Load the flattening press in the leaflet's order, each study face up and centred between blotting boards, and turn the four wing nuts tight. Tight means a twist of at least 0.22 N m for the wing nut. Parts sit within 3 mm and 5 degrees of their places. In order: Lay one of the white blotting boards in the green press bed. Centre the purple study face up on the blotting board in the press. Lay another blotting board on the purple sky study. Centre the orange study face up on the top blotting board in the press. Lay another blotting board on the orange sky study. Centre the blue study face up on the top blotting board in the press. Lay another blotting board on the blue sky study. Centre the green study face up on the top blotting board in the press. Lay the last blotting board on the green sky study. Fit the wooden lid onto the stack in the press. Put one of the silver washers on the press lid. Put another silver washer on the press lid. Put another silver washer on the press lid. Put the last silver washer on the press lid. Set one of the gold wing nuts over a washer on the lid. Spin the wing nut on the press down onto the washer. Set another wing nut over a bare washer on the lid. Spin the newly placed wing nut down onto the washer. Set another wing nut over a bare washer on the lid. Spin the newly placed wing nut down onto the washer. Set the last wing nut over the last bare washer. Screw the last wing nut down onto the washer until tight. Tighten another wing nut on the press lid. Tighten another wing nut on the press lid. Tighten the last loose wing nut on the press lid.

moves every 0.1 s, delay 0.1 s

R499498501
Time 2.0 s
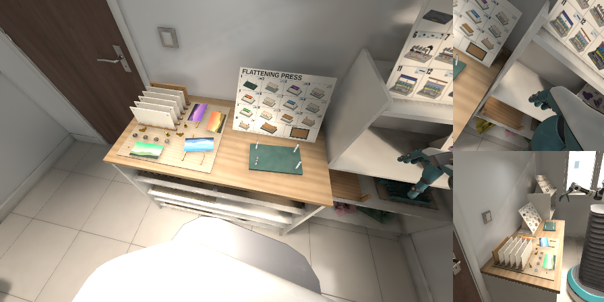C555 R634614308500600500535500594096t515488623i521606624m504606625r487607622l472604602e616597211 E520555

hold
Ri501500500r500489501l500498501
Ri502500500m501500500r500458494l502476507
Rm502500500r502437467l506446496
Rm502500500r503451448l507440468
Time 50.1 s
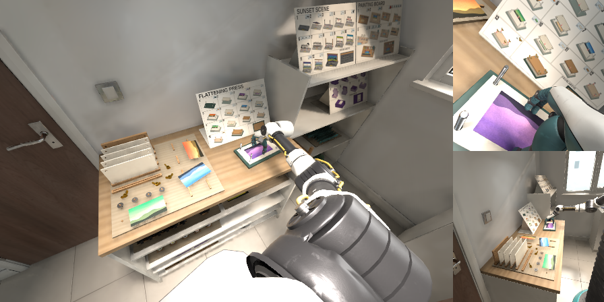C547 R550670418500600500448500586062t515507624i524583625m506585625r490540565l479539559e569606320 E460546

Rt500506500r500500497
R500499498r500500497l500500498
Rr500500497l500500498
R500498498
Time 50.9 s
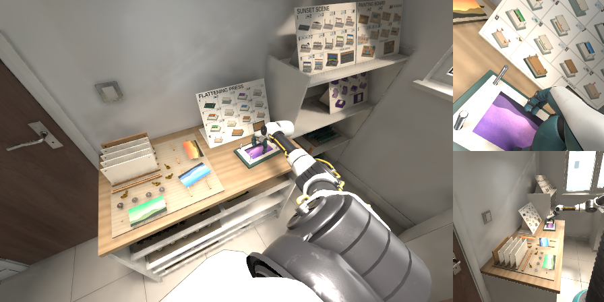C547 R550670418500600500448500586061t515507624i524582625m506585625r491541559l479540553e569606319 E460546

R499491498
R499490498
R500490498
R500492499
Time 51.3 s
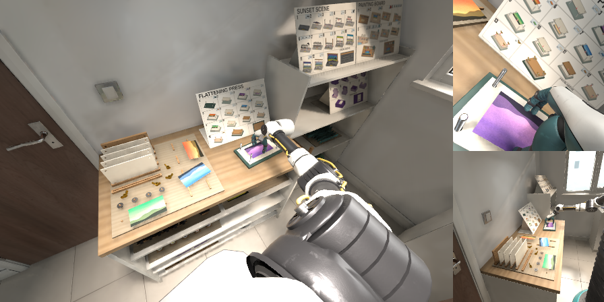C547 R549668418500600500448500586061t515507624i524582625m506585625r490542558l478541553e571605319 E460546

hold
hold
hold
R499493498
R499488498500501500500
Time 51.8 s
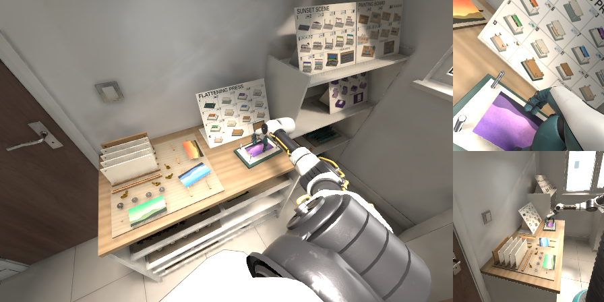C547 R550666418500600500448500586061t515507624i524582625m506585625r490542558l478541553e572604319 E460546

R500485499500507500500
R500485499500515500500
R499487499500524500500
R499492498500530500500
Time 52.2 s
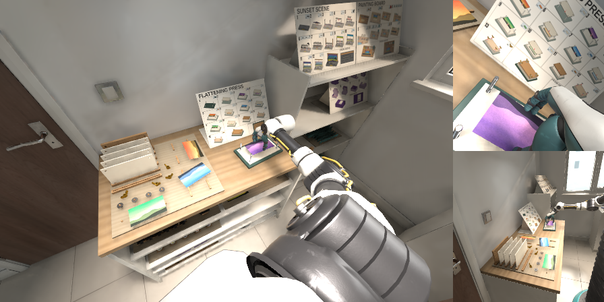C547 R550662418500600500457500590061t515507624i524582625m506585625r490542558l478541553e575604318 E460546

R499495498500533500500
R499496499500534500500
R499495500500534500500
R499497499500534500500
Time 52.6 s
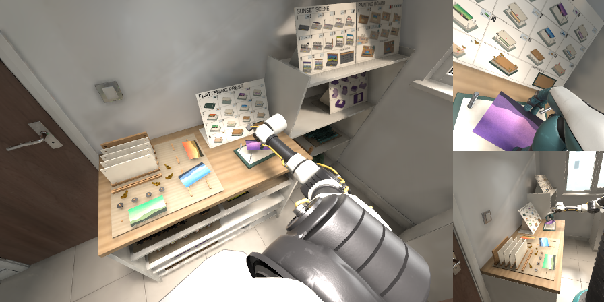C547 R550659418500600500494500600061t515507624i524582625m506585625r490542558l478541553e571609315 E460546

R499499499500535499500
R499501499500535499500
R498502499500534500500
R498503499500534500500
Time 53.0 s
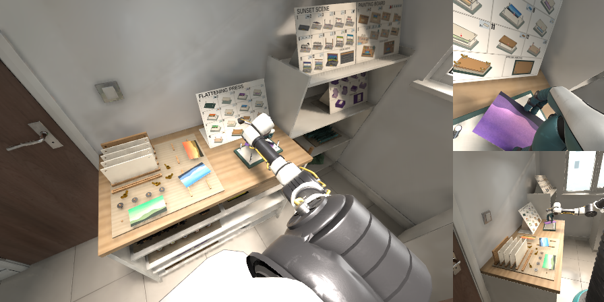C547 R550659418500600500547500588061t515507624i524582625m506585625r490542558l478541553e559614317 E460546

R499505498499531499500
R499507498499527499500
R499513498500518500500
R499517498500510500500
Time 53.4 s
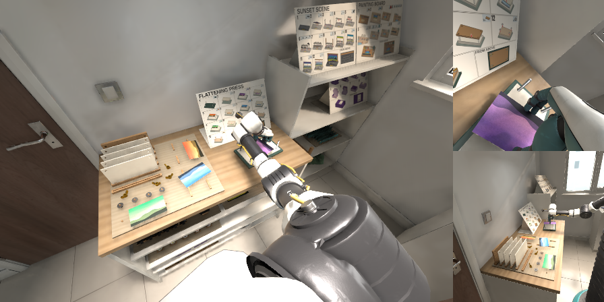C547 R550661418500600500578500563061t515507624i524582625m506585625r490542558l478541553e544612322 E460546

R500516498
R500511498
R500506499
R500503499
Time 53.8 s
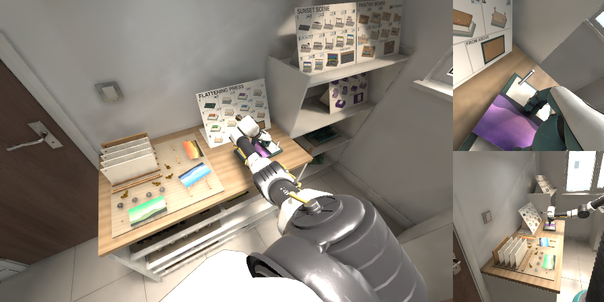C547 R550668418500600499585500552061t515507624i524582625m506585625r490542558l478541553e539611324 E460546

hold
hold
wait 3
R500498497
hold
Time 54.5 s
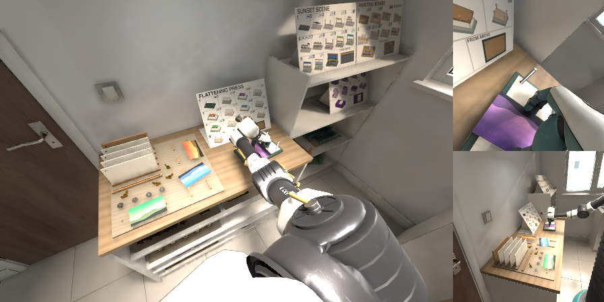C547 R550670418500600500585500552061t515507624i524582625m506585625r490542558l478541553e538611324 E460546

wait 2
Rt501505500i500499500m500498500
Rt501501500i500503500m500501500r500500502l500500502
Rt500496500i500508500m500506500r500499507l501497504
Rt500494500i500509500m500507500l500499504
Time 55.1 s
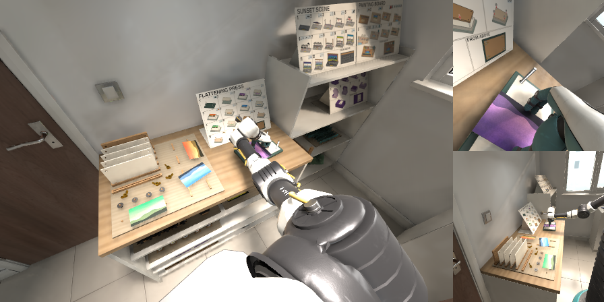C547 R550670418500600500585500552062t515508624i524584625m506586625r490541559l478541554e538611324 E460546

Ri500507500m500507500
Ri500503500r500500502l500500502
Rm500503500l501499503
Rr500500501
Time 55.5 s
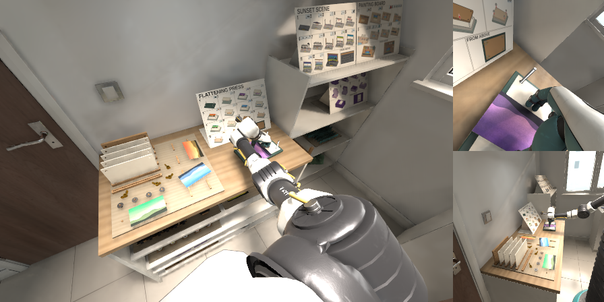C547 R550670418500600500585500552075t515502624i524592626m506592625r490541565l478540557e538611324 E460546

R500495499
R500490499
R500480498m500499500
R500467498m500498500
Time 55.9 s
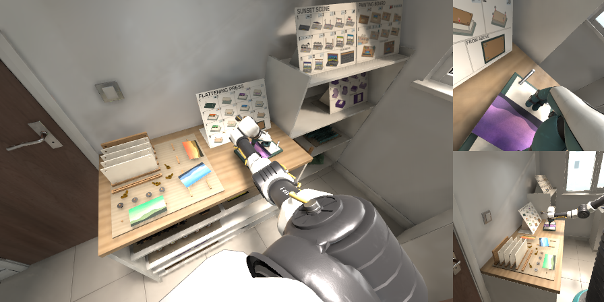C547 R550668418500600500585500552077t515501624i524592626m506594625r490541566l479539560e539611324 E460546

R501461498
R500463499
R500475498
R499487499
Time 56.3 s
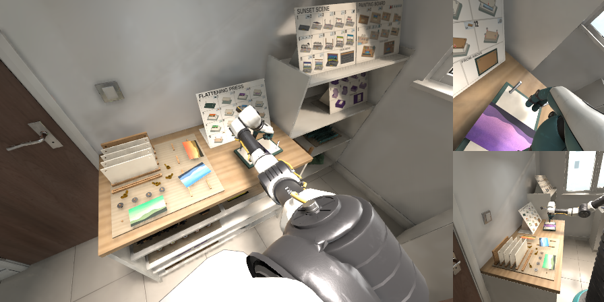C547 R550654418500600500585500552076t515501624i524592626m506592625r490541566l479539560e543611324 E460546

hold
hold
hold
R496495496500494499500t500503500i500499500m500498500
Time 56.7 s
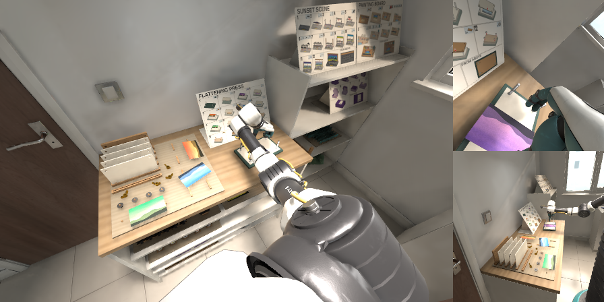C547 R550653418500600500585500552076t515501624i524592626m506592625r490541566l479539560e544610325 E460546

R492491493498486499500t501514501i499494501m500493500r500500498l500501498
R488488490496475498500t500505500i500498500m500498500r500499500l500500499
R484485488494466497500t501514499i500492500m500493499r500500498l500500498
R480487485493459498500t500494499i500500499m500501500r500500501l500500501
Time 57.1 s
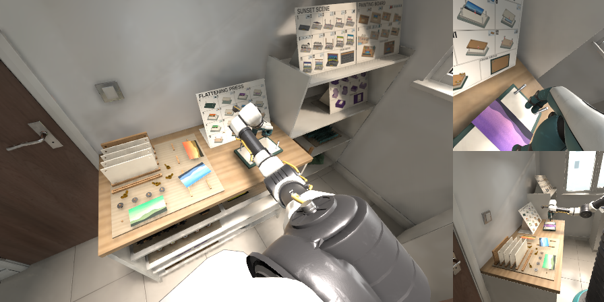C547 R546650415503600496570501572063t515510625i524588626m506588625r490540565l478539558e548612322 E460546

R480489485493455499500
R480493485493454500500t499491500
R481495485492454501500
R481497484492454502500i500501500
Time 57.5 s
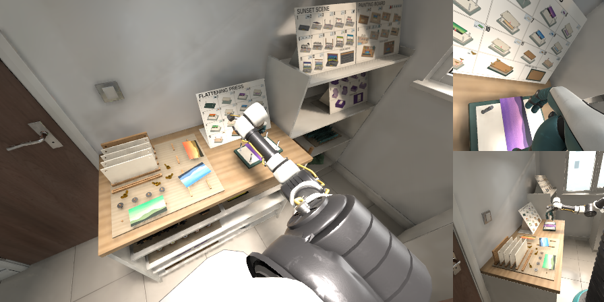C547 R538647409510599490514509599068t515505624i523588625m506588625r490540566l478539559e560613317 E460546

R481498484492453503500l501500500
R481498483492454504500
R481498483493454505500
R481497483494454506500
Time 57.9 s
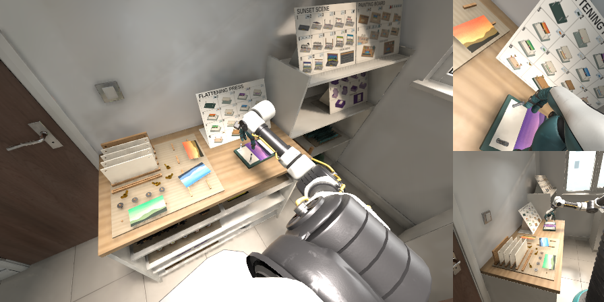C547 R531646403515598487451519585069t515504624i523589625m506588625r490540566l479539559e570607317 E460546

R481497482496454506500
R482497481497454506500
R482498480498454506500
R482498480499454507500
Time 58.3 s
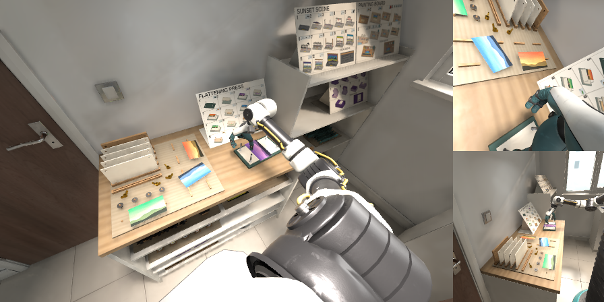C547 R524646397516598491412518543069t515504624i523589625m506588625r490540566l479539559e571603320 E460546

R483498479499454508500
R485498480499456509500
R486498481500460510500
R490498486500470508500
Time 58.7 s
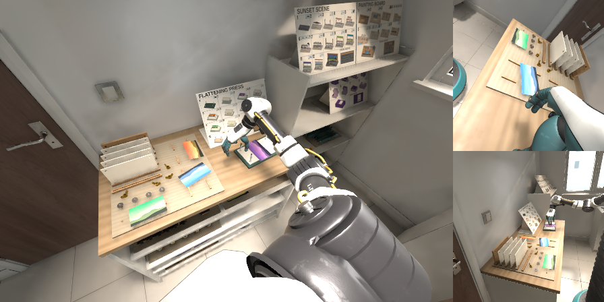C547 R517646389509600498402508480069t515504624i523589625m506588625r490540566l479539559e564604324 E460546

R494498490500481506500
R497498494499490503500
R499498497
hold
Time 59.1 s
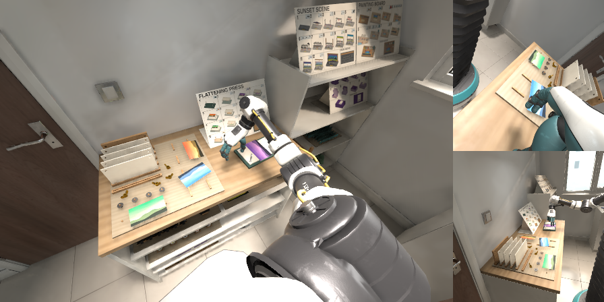C547 R514646385500600499413499450069t515504624i523589625m506588625r490540566l479539559e559604326 E460546

hold
hold
B500496500
B500488501
B500479502
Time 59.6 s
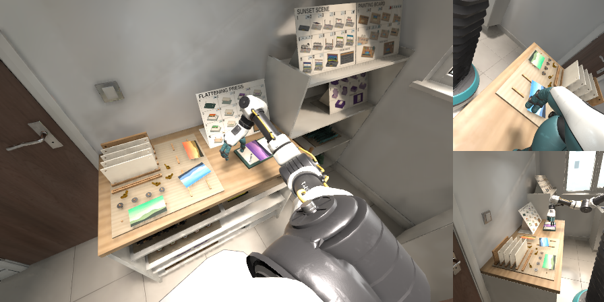C547 R514646385500600499413499450069t515504624i523589625m506588625r490540566l479539559e559604326 E460546

B499471502
B499464503
B500459503
B500454504
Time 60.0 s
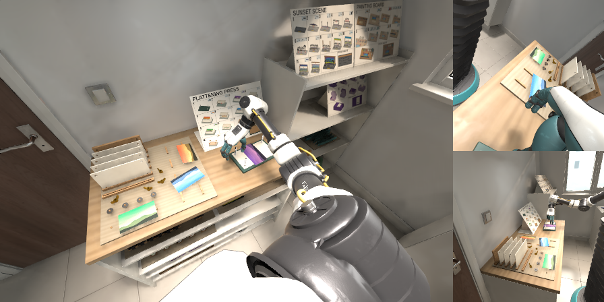C547 R515646386500600499413499450069t515504624i523589625m506588625r490540566l479539559e557604325 E460546

B499452504
B499452504
B499454503
B500458503
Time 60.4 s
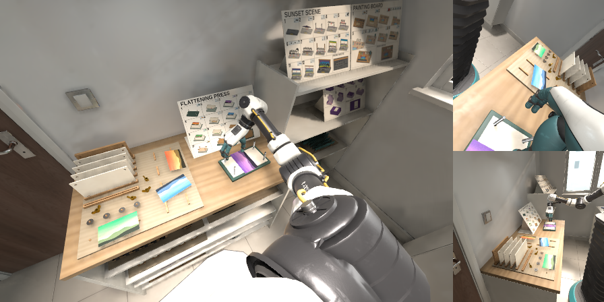C547 R514646385500600499413499450069t515504624i523589625m506588625r490540566l479539559e557604324 E460546

B500463503
B500468503
B499476502
B499484501
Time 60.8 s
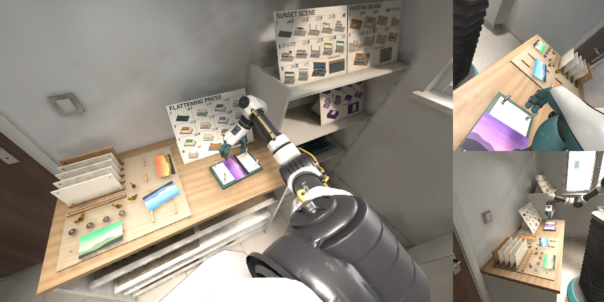C547 R514646384500600499413499450069t515504624i523589625m506588625r490540566l479539559e557604324 E460546

hold
R499497497501500500500
R498498497
hold
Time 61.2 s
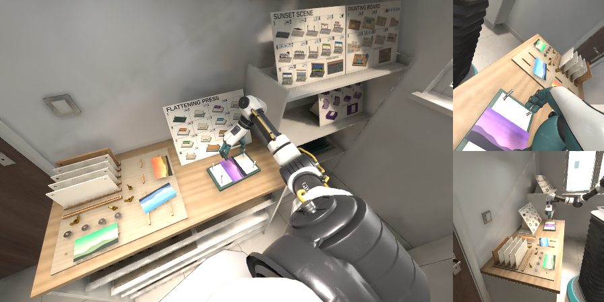C547 R513646385500600500413500450069t515504624i523589625m506588625r490540566l479539559e558604325 E460546

hold
hold
hold
hold
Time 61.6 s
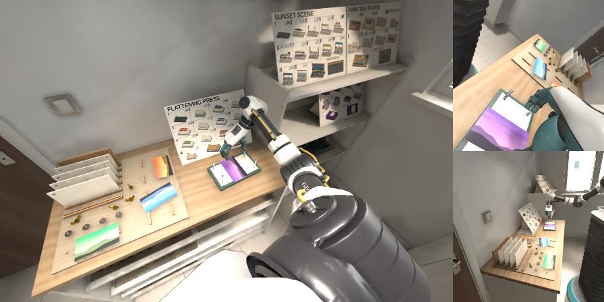C547 R514646385500600500413499450069t515504624i523589625m506588625r490540566l479539559e559604326 E460546

R499497498
hold
hold
R500505499
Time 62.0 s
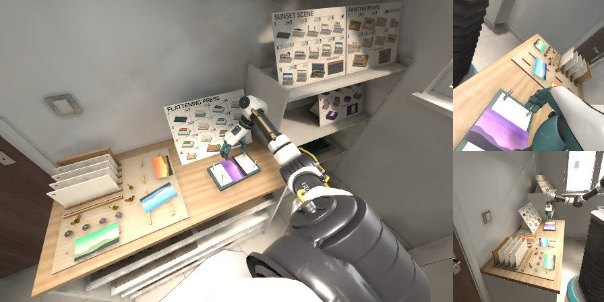C547 R514646385500600500413500450069t515504624i523589625m506588625r490540566l479539559e559604326 E460546

R500512498
R500517498
R501516498
R500510498
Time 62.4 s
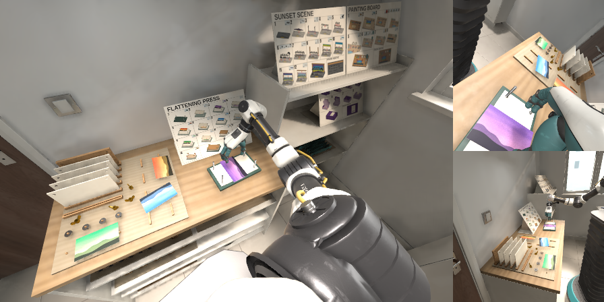C547 R514651385500600500413499450069t515504624i523589625m506588625r490540566l479539559e558606325 E460546

hold
hold
R500498499
R500499499
R500504499
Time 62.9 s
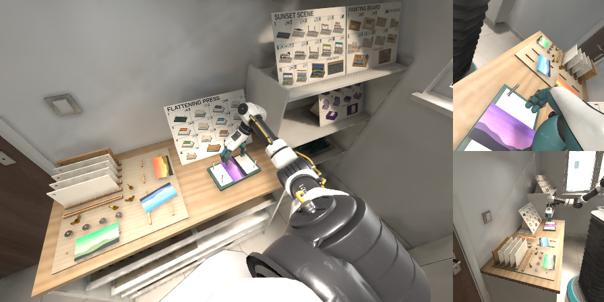C547 R514654385500600500413500450069t515504624i523589625m506588625r490540566l479539559e557607325 E460546

R500511498
R500520498
R500527497501499499500
R500527498
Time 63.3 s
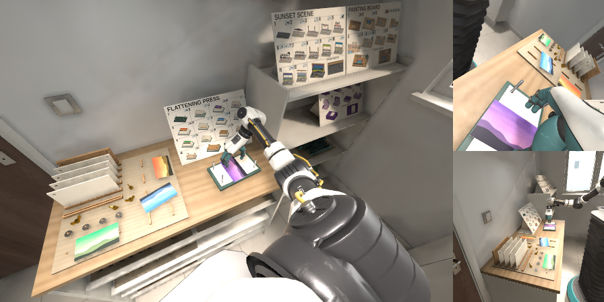C547 R515660385500600499413499450069t515504624i523589625m506588625r490540566l479539559e555608324 E460546

R499522498
R499515498
R500510498
R500506499
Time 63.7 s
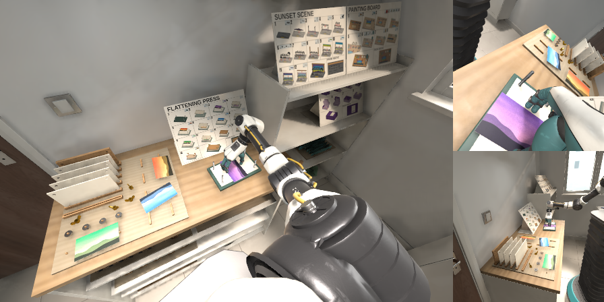C547 R514669384500600500414500450069t515504624i523589625m506588625r490540566l479539559e551610323 E460546

R500503499
hold
Rm499501501
hold
Rt500505500i500494500m500496501
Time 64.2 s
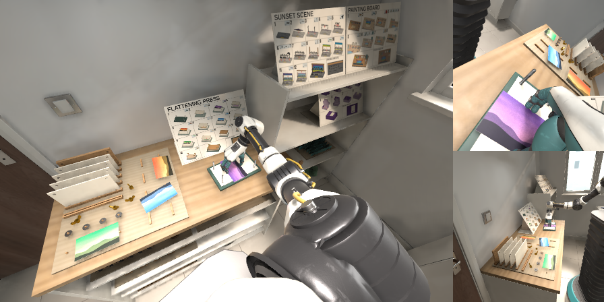C547 R514670385500600500414500450069t515504624i523589625m507588625r490540566l479539559e550610324 E460546

hold
Rt500505500
Rt500504500
Rt500507500i500497500m499495500r500500497l500500497
hold
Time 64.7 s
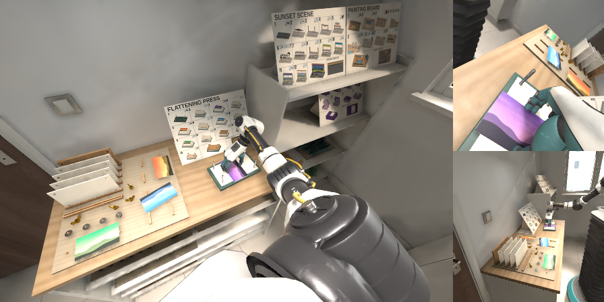C547 R514670385500600500414500450062t515508624i523584625m507587625r490540566l479539559e550610324 E460546

R501500499r500500497
Rr500500497l501501498
R501499499l501501498
R501498499r500500497l500501498
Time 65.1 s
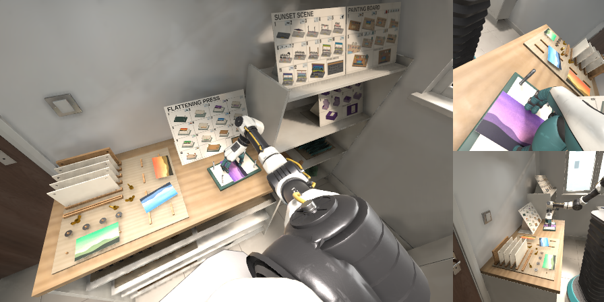C547 R514670385500600500414500450061t515509624i523584625m507587625r490540563l479539556e550610324 E460546

hold
R500497498t501506500r500501498l500500498
R500496498
R500494498
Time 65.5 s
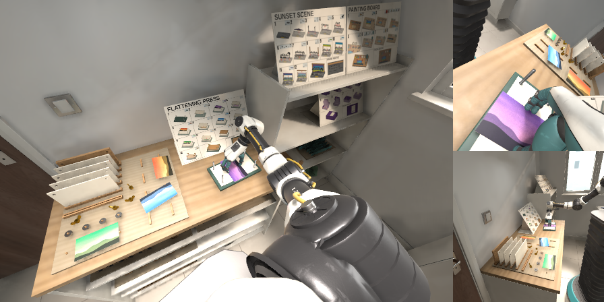C547 R514670385500600500414500450061t514509624i523584625m506586625r490540559l478541554e550610323 E460546

R500492499r500501499l500501499
R500490499
R500489498
R500492498
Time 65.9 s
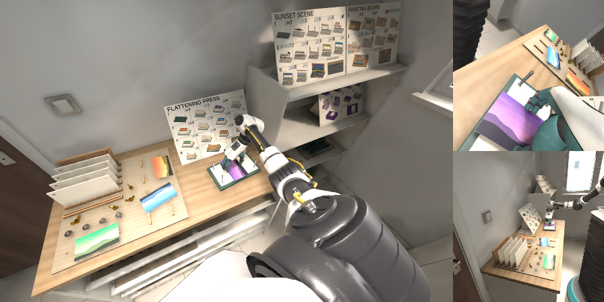C547 R515668385501600500414501450061t515509624i523584625m506586626r490542558l478541552e551610323 E460546

hold
hold
hold
hold
R499493498
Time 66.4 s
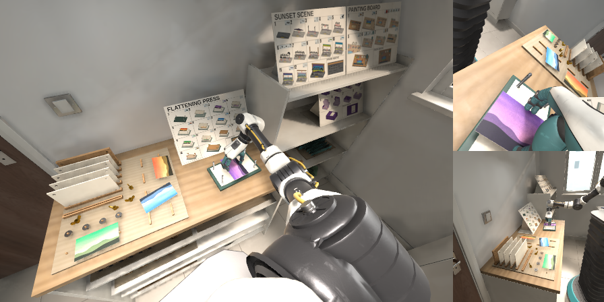C547 R515666385501600500414501450061t515509624i523584625m506586626r490542558l478541552e552610323 E460546

R499486499500501500500
R499473500499503499500
R498460500498506497500
R496447500498512496500
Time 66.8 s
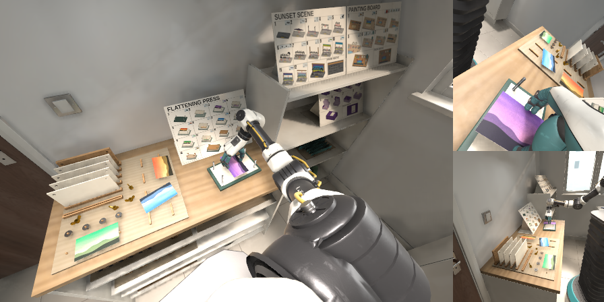C547 R514659385501600499412501452061t515509624i523584625m506586626r490542558l478541552e554609323 E460546

R497443500498519494500
R499453500500529495500
R500471500502537497500
R501492499504542500500
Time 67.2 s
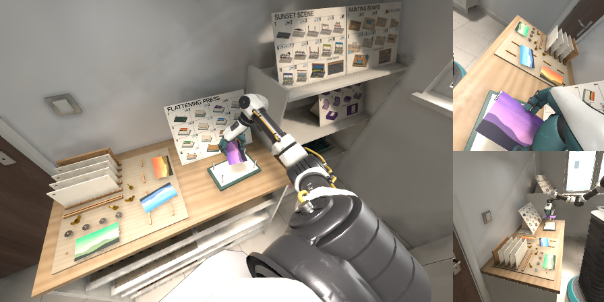C547 R514640385508600497402508482061t515509624i523584625m506586626r490542558l478541552e564604324 E460546

R501506499505545502500
R501514499504546502500
R501515499502546502500
R502518499501545502500
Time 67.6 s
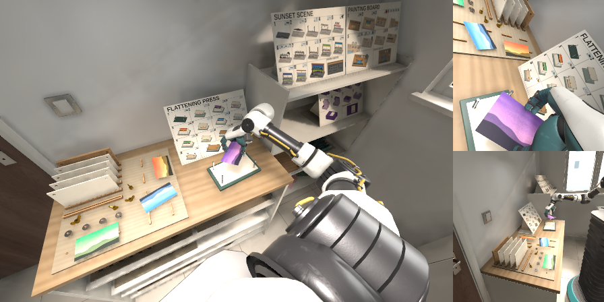C547 R514642386506600498410506544061t515509624i523584625m506586626r490542558l478541552e581600316 E460546

R503519498501542502500
R503517498503533502500
R502514498503523502500
R501508498502512501500
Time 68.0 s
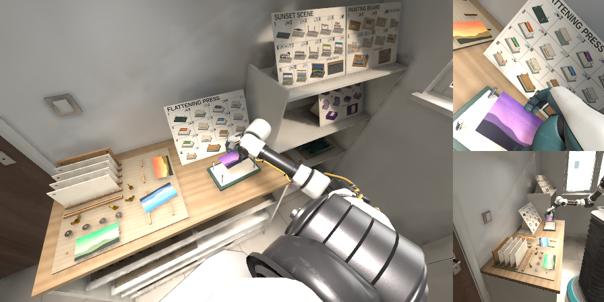C547 R515649385501600498445502583061t515509624i523584625m506586626r490542558l478541552e581609307 E460546

hold
hold
hold
hold
R499500500
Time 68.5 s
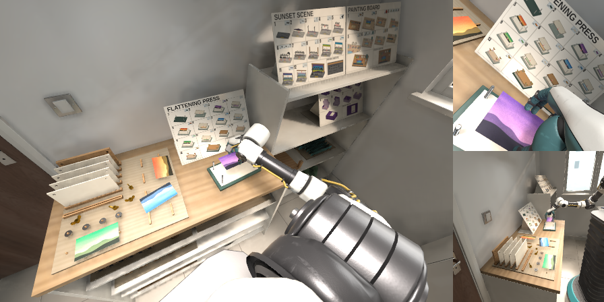C547 R515651385500600499450501587061t515509624i523584625m506586626r490542558l478541552e580612304 E460546

hold
R499500500
R499499500
hold
hold
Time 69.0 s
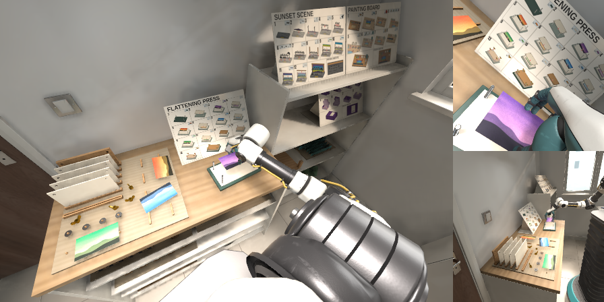C547 R515651385500600499450501587061t515509624i523584625m506586626r490542558l478541552e579613304 E460546

R498504500501500500500
R497511500
R497521499
R497526499
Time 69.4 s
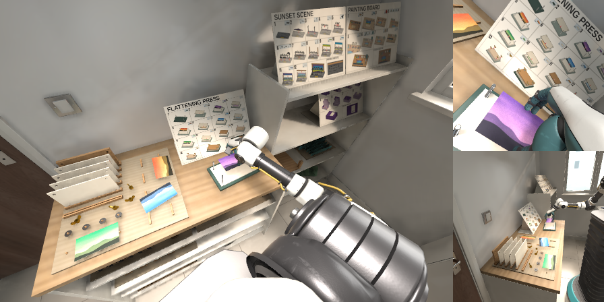C547 R515655386500600500450500587061t515509624i523584625m506586626r490542558l478541552e577615302 E460546

R498529499
R498525500
R499520499
R499513499
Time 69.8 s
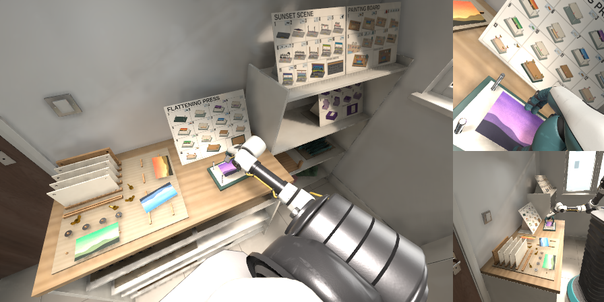C547 R514666386500600500450500587061t515509624i523584625m506586626r490542558l478541552e572621298 E460546

R500507499
R500503499
R500501499
hold
